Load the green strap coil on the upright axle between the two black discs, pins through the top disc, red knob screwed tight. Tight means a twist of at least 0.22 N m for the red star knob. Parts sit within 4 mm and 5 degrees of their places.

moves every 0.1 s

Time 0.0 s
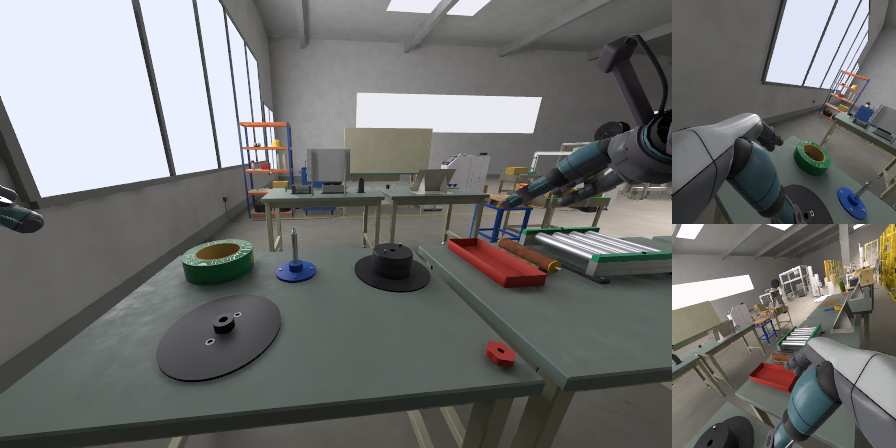C518 R593520351475565572593496537119t521486652i530630654m506630655e671508235 L412515309536563569587504451119t521513652i530370654m506370654e341549203

hold
R500498500 L500499500
R500495499e501497500 L500495499e501500505
R500490499e501493501 L500490499e502499508
R500486499e502488502 L500485499e503495508
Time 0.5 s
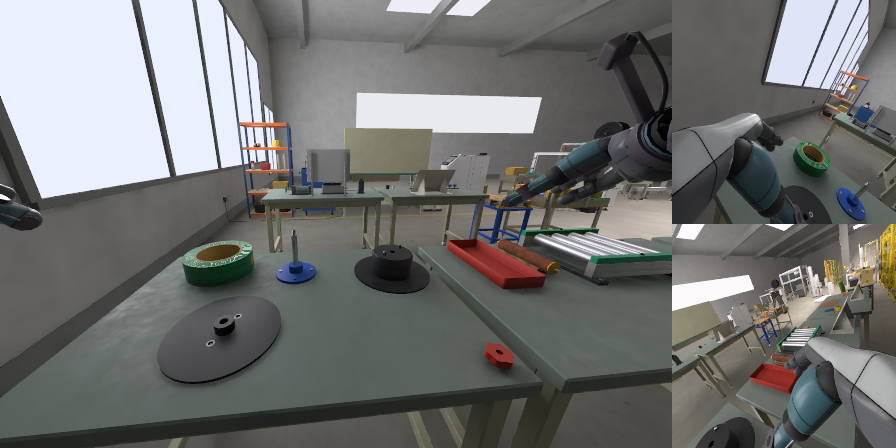C518 R593519351475565572593496537119t521486652i530630654m506630655e671509236 L412514309536563569587504451119t521513652i530370654m506370654e341551205

R500482500e502485503 L501482500e503490508
R500478500e502484503 L501477500e504487509
R501475500e502484504 L500475500e504486511
R501474500e502483504 L500474500e504484509
R500477500e502482504 L500477500e503483505
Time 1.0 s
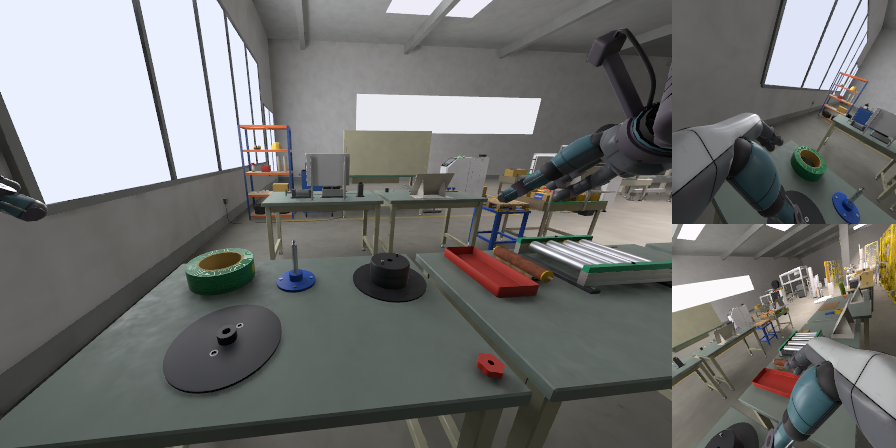C518 R592518353475565572593496537119t521486652i530630654m506630655e671511240 L411512311536563569587504451119t521513652i530370654m506370654e342555212

R499479500501500500500e502483504 L500479500e503483503
R500477500e502483504 L500477500501500500500e503483503
R500476500e502482503 L500476500e503481503
R500477500e501483503 L500477500e503482503
R500481500e501485503 L500481500e502484502
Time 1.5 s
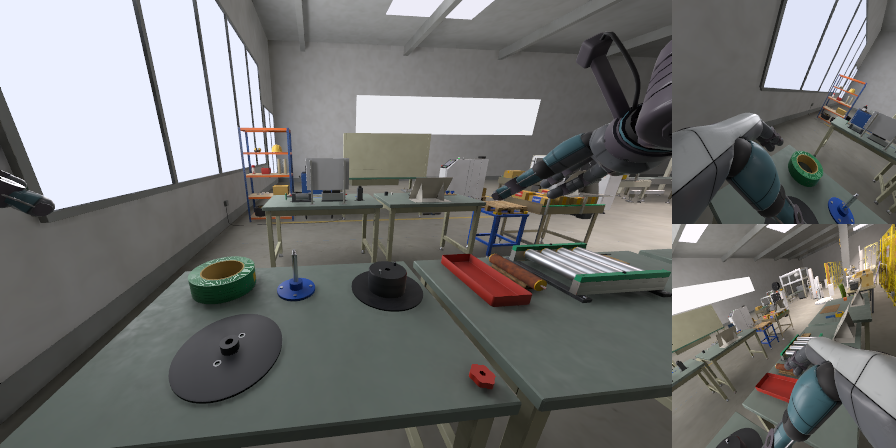C518 R591517356475564572593495536119t521486652i530630654m506630655e671513244 L410512313536562569587504451119t521513652i530370654m506370654e342557216

R500482500e502486503 L500482500e502484502
R500480500e502486504 L500480500e503483502
R500479499e502484504 L500479499e503482502
R500479499e502483503 L500479499e503481500
R500479500e502483503 L500479499e502481500
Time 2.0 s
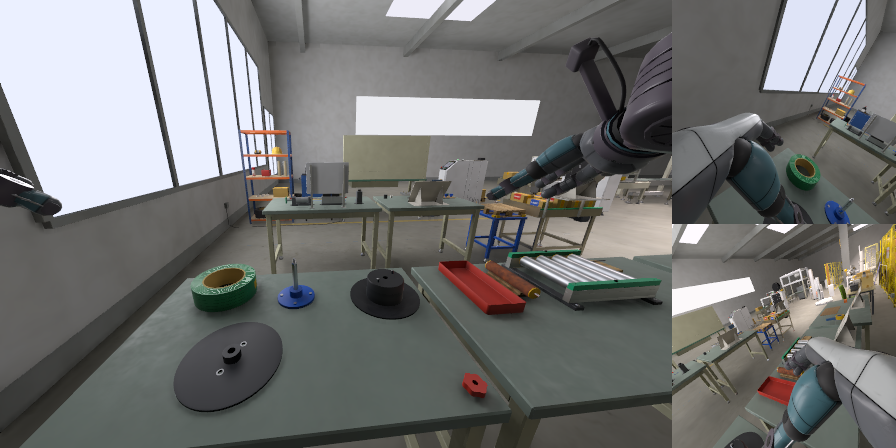C518 R590517357475564572593495537119t521486652i530630654m506630655e671515248 L410512315536562569587504451119t521513652i530370654m506370654e342558219

R500479500e502485504 L500478499e503481501
R500479500e502486505 L500479500e503482501
R500479500e502485504 L501479500e503481500
R500481500e502485504 L501481500e503482498
R501480499501500501500e502486504 L500479499501500501500e503481498
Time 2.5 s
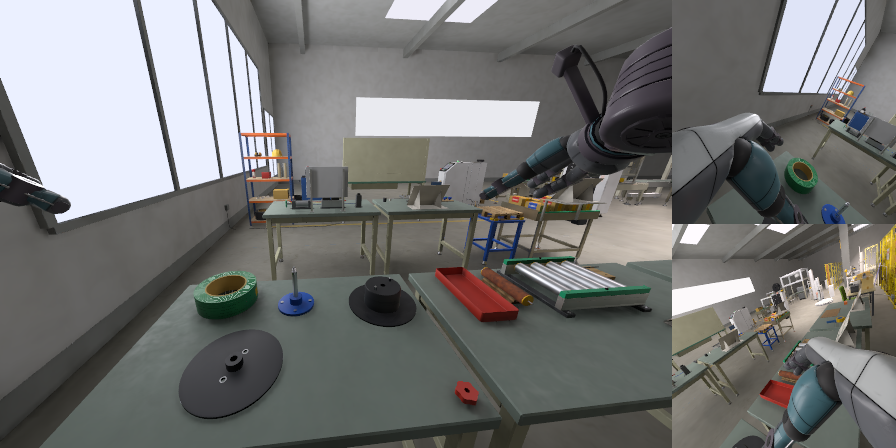C518 R589518361475564572593496537119t521486652i530630654m506630655e670519254 L408513319536562569587504451119t521513652i530370654m506370654e342561223

R501479499e503486505 L500478499e503481497
R500477499e502484507 L500477499e504479497
R500477500e502484509 L500477499e504478496
R500477500e502486509 L500477500e504478495
R500478500e502489511 L500478500e505479495
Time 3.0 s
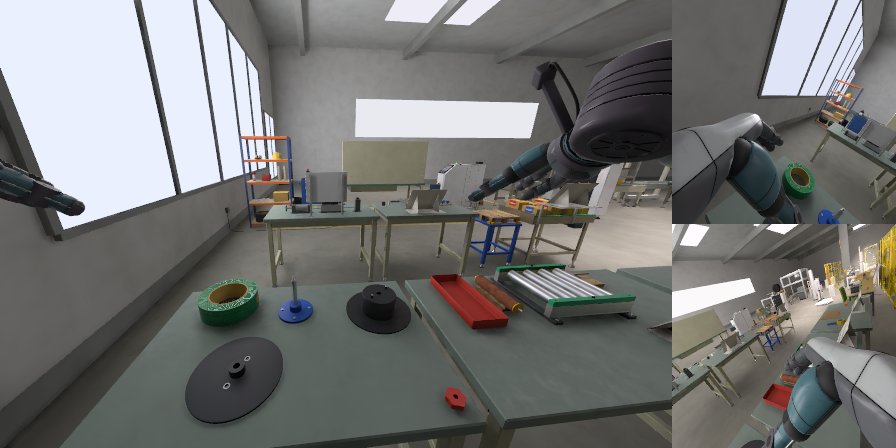C518 R587520366474563573593496537119t521486652i530630654m506630655e669524263 L406514324536562570587505451119t521513652i530370654m506370654e342563226

R500479499e501491513 L500479500e506480494
R500479500e500495516 L500478500e507480494
R499480501e499500520 L500480500e507481493
R499484502499500499500e497504521 L500485501499500500500e508485492
R499490502e499494510 L499491502e508488490
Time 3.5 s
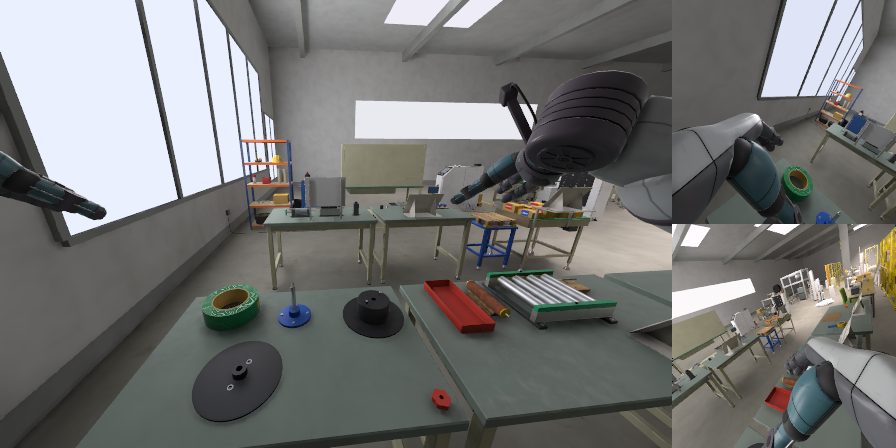C518 R583523376474563573593496537119t521486652i530630654m506630655e665538281 L402519334536563569587505451119t521513652i530370654m506370654e342569233

R499497503e501485499 L498495503e507495494
R499504504498500500500e500487497 L498503503499499499500e505503500
R499502502499500500500e499494499 L499504502e503505505
Re500499500
hold
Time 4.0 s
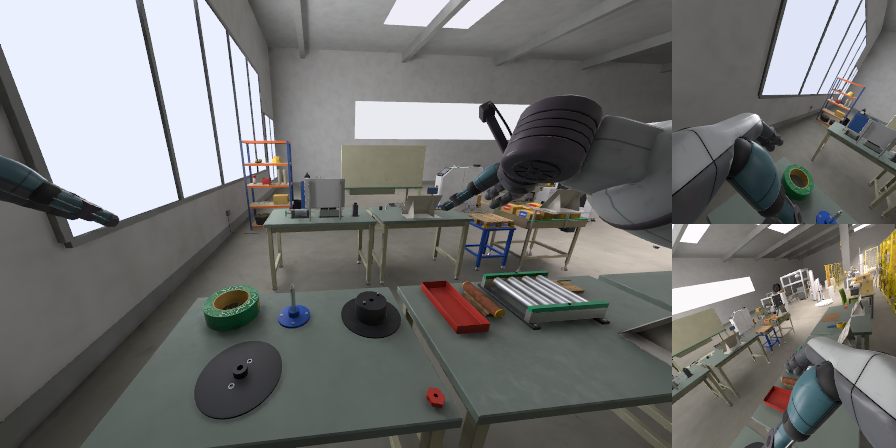C518 R581528381475565571593496537119t521486652i530630654m506630655e664537284 L400523339536563569587503451119t521514652i530370654m506370654e343572235

hold
hold
hold
B502503497
B506508493
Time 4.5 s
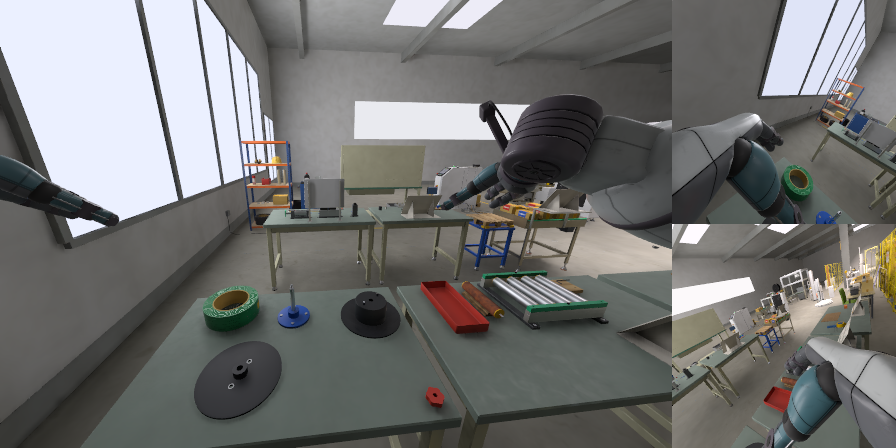C518 R581528381475565572593496537119t521486652i530630654m506630655e663537284 L400523339536563569587504451119t521514652i530370654m506370654e342572236

B511513488
B514517485
B517521481
B521525478
B524528474
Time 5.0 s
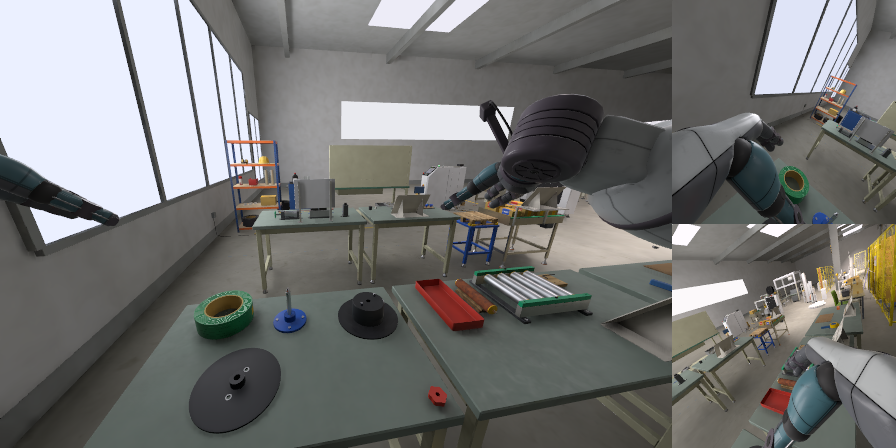C517 R581528381474565572593496537119t521486652i530630654m506630655e665537285 L400523339536563569587504451119t521514652i530370654m506370654e344572234

B526531471
B528534468
B531536466
B532538465
B533539464
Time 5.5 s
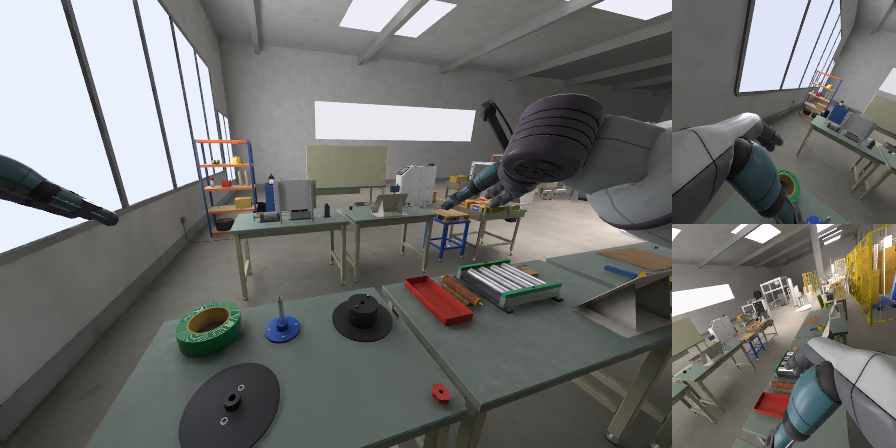C518 R581528381474565572593496537119t521486652i530630654m506630655e665537286 L400523339536563569587504451119t521514652i530370654m506370654e345572233

B534539464
B534539463
B533539464
B532538464
B531537466
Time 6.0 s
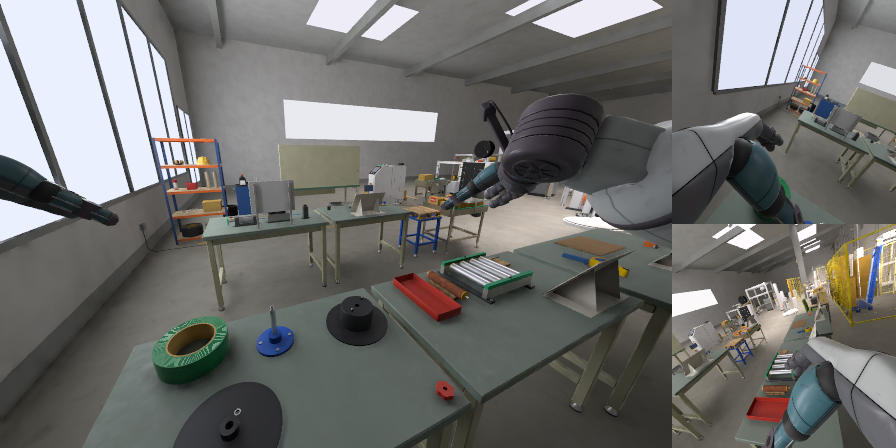C518 R581528381474565572593496537119t521486652i530630654m506630655e664537284 L400523339536563569587504451119t521514652i530370654m506370654e343572236

B530535468
L501500500 B528532470
B525529473
B521526476
B518522480
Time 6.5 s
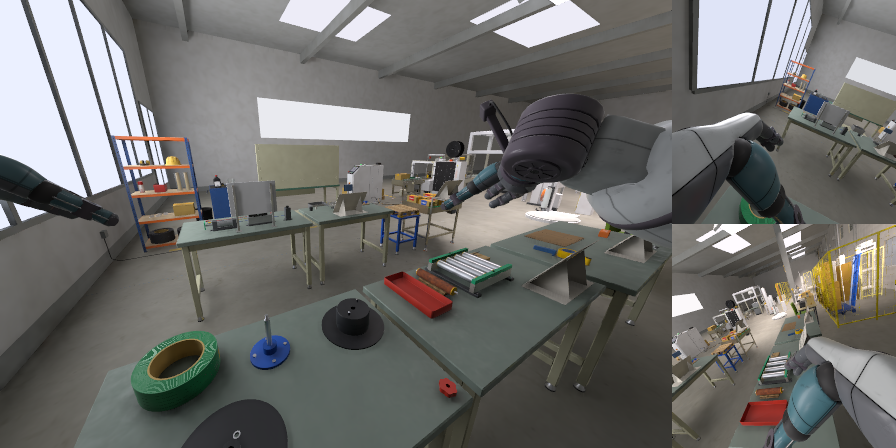C518 R581528381475565572593496537119t521486652i530630654m506630655e664537284 L400523339536563569587503451119t521514652i530370654m506370654e343572235

B515518483
B512514487
B508510491
hold
hold
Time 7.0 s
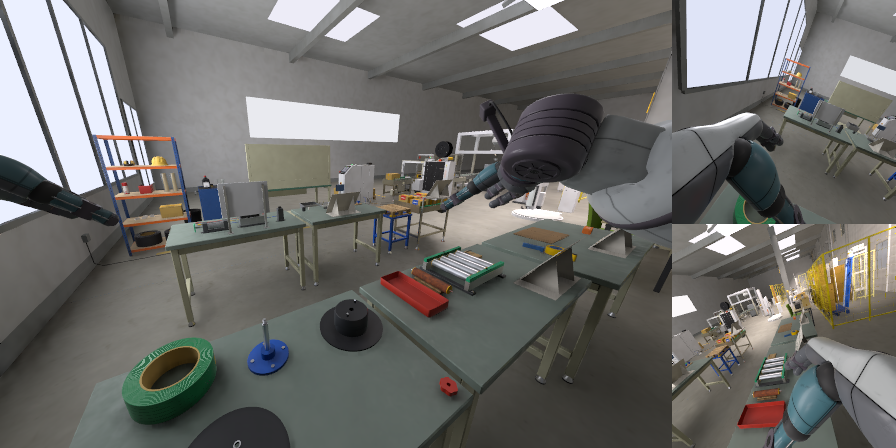C518 R581528381475565572593496537119t521486652i530630654m506630655e664537284 L400523339536563569587503451119t521514652i530370654m506370654e343572235

hold
hold
hold
hold
hold
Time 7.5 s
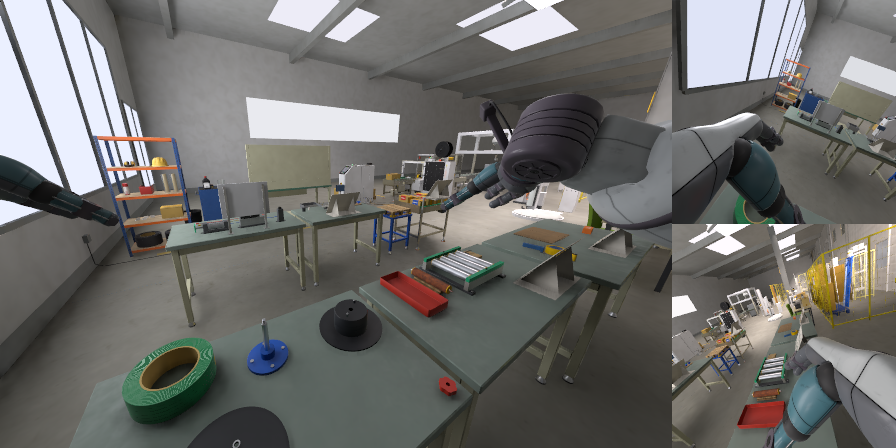C518 R581528381475565572593496537119t521486652i530630654m506630655e664537284 L400523339536563569587504451119t521514652i530370654m506370654e343572236

hold
hold
hold
hold
hold
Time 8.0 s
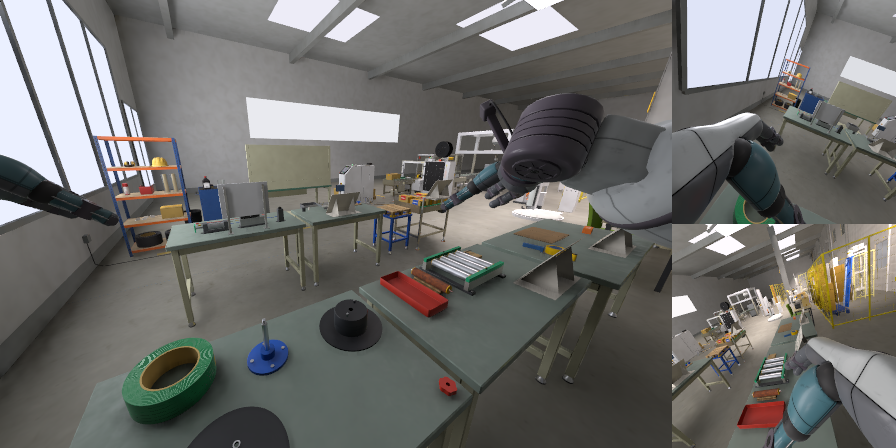C518 R581528381475565572593496537119t521486652i530630654m506630655e663537284 L400523339536563569587504451119t521514652i530370654m506370654e342572236

R500500502
R500501503
R502502506500500501500
R503504509
R504505513500499502500
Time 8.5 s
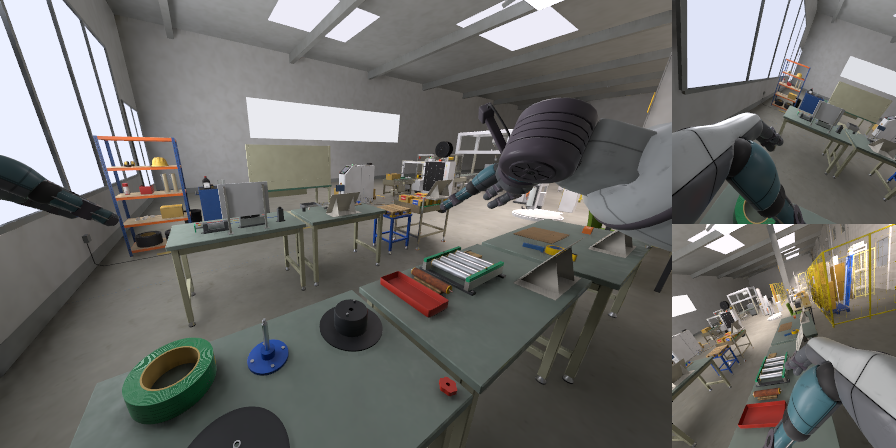C518 R582529384474565572593497537119t521486652i530630654m506630655e664538285 L400523339536563569587504451119t521514652i530370654m506370654e342572236

R504507516499499502500
R505510519499499502500
R505511521499499502500
R505514524500498502500
R506515527500499502500
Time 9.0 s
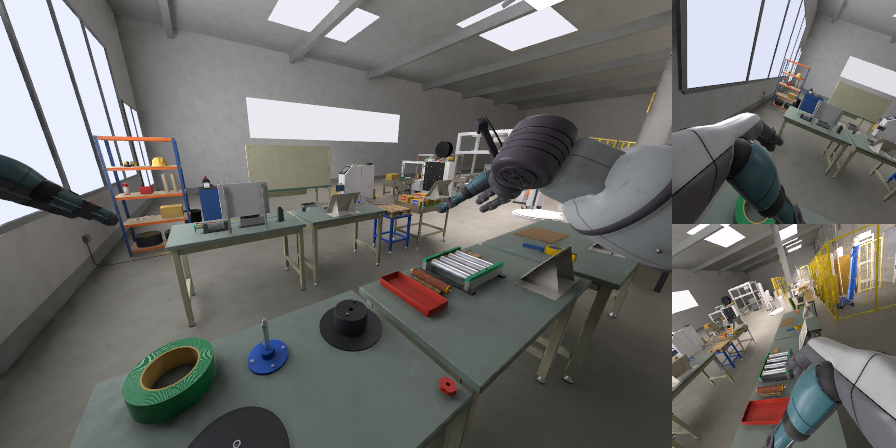C517 R584534394469565570592501540119t521486652i530630654m506630655e662550291 L400523339536563569587504451119t521514652i530370654m506370654e343572236

R505521530499499502500e492532516
R505520531499499502500e491527514
R502526532498498502500e487539519
R501528534498498502500e485538519
R500533536498498501500e483540519
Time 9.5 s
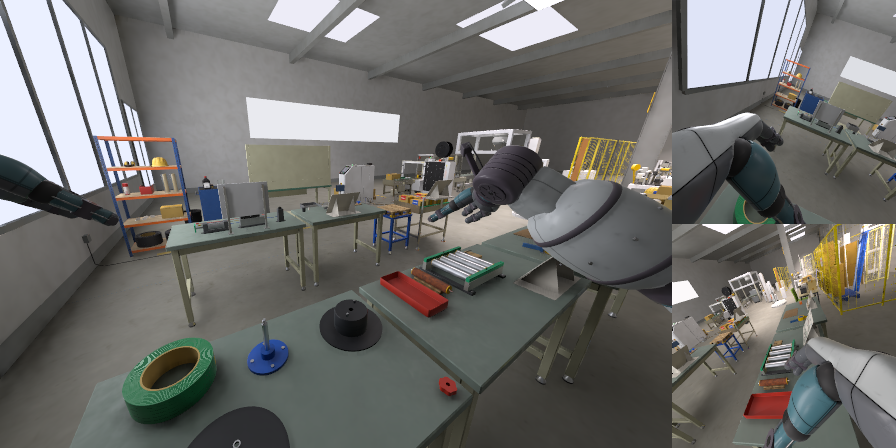C518 R585547411465566566590506543119t521486652i530630654m506630654e656568300 L400523339536563569587504451119t521514652i530370654m506370654e342572236

R498536537498498501500e479541520
R495538537498498500500e477541519
R491541536498498500500e475540519
R487545535497498499500e472540519
R483547534497497499500e469540519
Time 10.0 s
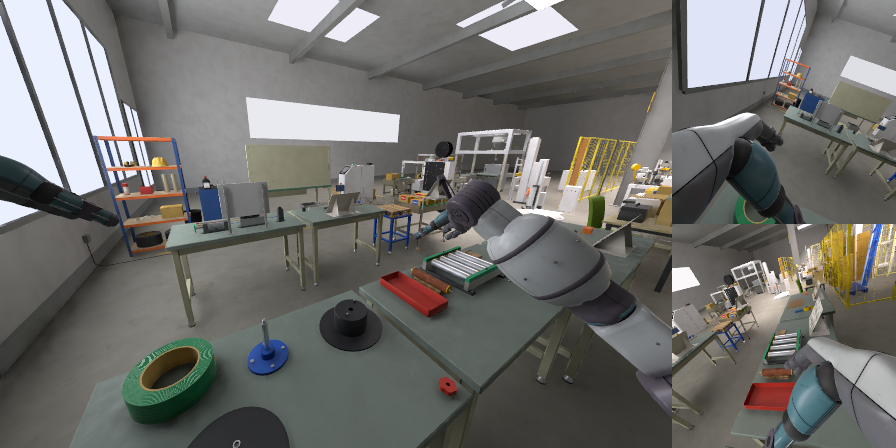C518 R581568429462570560588508546119t521486652i530630654m506630655e644588310 L400523339536563569587504451119t521514652i530370654m506370654e342572236

R480547534497496498500e467539518
R476551532496496497500e465538517
R472551530497496497500e463537516
R468549527497496497500e462534515
R466551524496495496500e461533513
